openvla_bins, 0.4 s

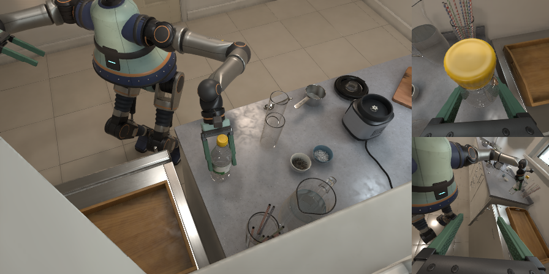R -567 -268 982, 82 36 44, 18 57 -80, 80. L 50 83 894, 17 95 27, -97 22 -14, 63. Camera 918, 0 -55 -83

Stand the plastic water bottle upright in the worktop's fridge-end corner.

128 128 128 128 128 128 255 115 67 170 129 118 116 183
